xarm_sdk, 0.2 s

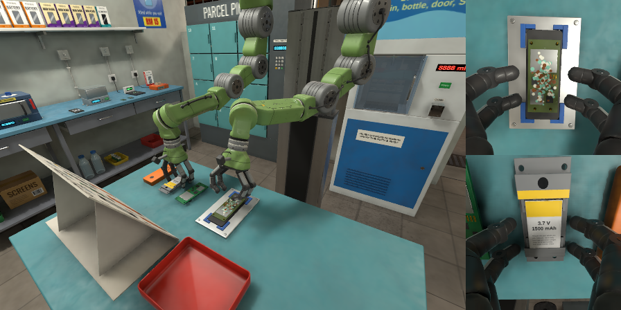R 567 -255 876, 2 0 -100, 1 -100 0, 61, tips 18 -39 146, 18 38 146, -18 39 146, -18 -38 146. L 583 5 923, 37 0 -93, 1 -100 0, 51, tips 18 33 133, 18 -33 132, -18 -33 132, -18 33 132. Base. Camera 991 345 1357, -69 -54 -48, -59 81 -5
right.set_servo_cartesian([567.3, -255.0, 875.7, -179.7, -1.3, 0.5])
right.set_gripper_position(411)
right.move_thumb(18.5, -38.7, 146.4)
right.move_index(18.4, 38.3, 146.3)
right.move_middle(-18.4, 38.7, 146.4)
right.move_ring(-18.4, -38.3, 146.3)
left.set_servo_cartesian([582.6, 4.7, 922.6, 179.9, -21.8, 0.6])
left.set_gripper_position(342)
left.move_thumb(18.3, 33.3, 132.7)
left.move_index(18.4, -33.4, 132.2)
left.move_middle(-18.4, -33.2, 132.3)
left.move_ring(-18.4, 33.3, 132.2)
base.move(0.0, 0.0, 0.0)

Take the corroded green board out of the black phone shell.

right.set_servo_cartesian([568.1, -255.2, 875.2, -179.7, -1.2, 0.5])
right.set_gripper_position(413)
right.move_thumb(18.5, -39.1, 146.4)
right.move_index(18.4, 38.6, 146.3)
right.move_middle(-18.4, 38.6, 146.4)
right.move_ring(-18.4, -39.0, 146.3)
left.set_servo_cartesian([585.0, 4.1, 909.6, 179.8, -12.2, 0.7])
left.set_gripper_position(340)
left.move_thumb(18.3, 33.3, 132.6)
left.move_index(18.4, -33.7, 132.3)
left.move_middle(-18.4, -33.5, 132.3)
left.move_ring(-18.4, 33.6, 132.2)
